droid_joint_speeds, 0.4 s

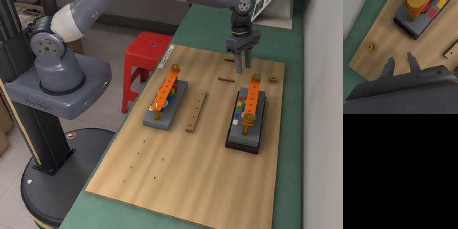R joints -29 58 47 -15 66 62, 650 269 886, 25 -14 -96, -47 -88 0, 38. Torso joints 447. Base. Camera 773 -647 1521, -29 66 -70, 92 40 0

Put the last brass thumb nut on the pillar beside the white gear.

[0.01, 0.26, -0.38, 0.04, -0.17, -0.73, 0.66, 0.000, 0.000, 0.000, 0.000]
